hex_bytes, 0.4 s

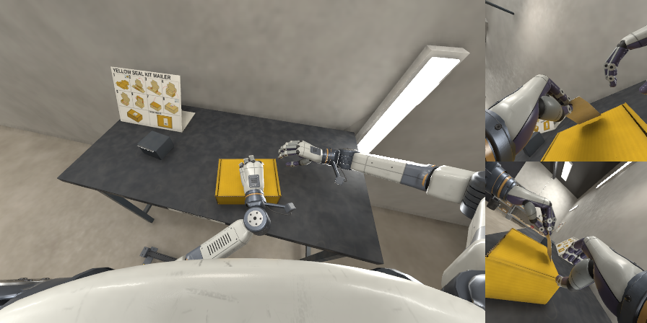R 174 534 399, -68 71 19, -68 -71 18, 41, tips 15 19 125, 21 75 126, 4 75 125, -12 76 122, -27 78 109. L 43 501 356, -5 57 82, 6 82 -57, 0, tips 15 -41 124, 20 -51 126, 4 -53 125, -12 -47 121, -27 -49 109. Base. Head 0 54. Camera 676, 0 81 59, 100 0 0

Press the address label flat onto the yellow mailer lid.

80980880A80080080091C8008008008008008008008008008008008008008008007E59607D87667EF803FFF80F8028028037F1803800800800800800800800800800800800800800800
